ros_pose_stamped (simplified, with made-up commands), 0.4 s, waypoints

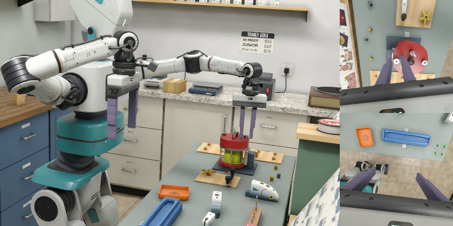R 320 -340 271, 0 0 -100, 0 -100 0, 128. L 594 248 143, 0 0 -100, -97 -23 0, 26. Base. Camera 877 -1585 654, -31 92 -23, 94 33 5
right_pose: {position: {x: 0.3200, y: -0.3399, z: 0.2712}, orientation: {x: 1.000, y: -0.001, z: 0.001, w: 0.002}}
right_gripper: {position: 0.1280}
left_pose: {position: {x: 0.5939, y: 0.2483, z: 0.1429}, orientation: {x: -0.785, y: 0.619, z: -0.001, w: 0.000}}
left_gripper: {position: 0.0264}
base: {forward: 0.0000, left: 0.0000, turn_left: 0.000}

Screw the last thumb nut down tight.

left_pose: {position: {x: 0.5938, y: 0.2482, z: 0.1428}, orientation: {x: -0.868, y: 0.497, z: -0.001, w: 0.001}}
left_gripper: {position: 0.0084}
